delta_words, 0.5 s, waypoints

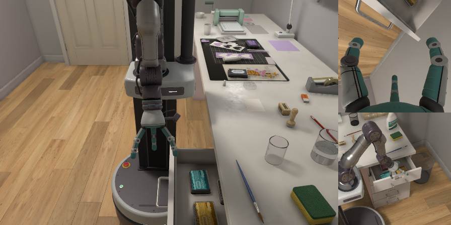R -46 521 559, 4 85 -52, 6 -52 -85, 119, tips 0 -68 123, 60 35 123, -60 35 123. Camera 731, 0 56 83, 100 0 0

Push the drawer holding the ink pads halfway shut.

done
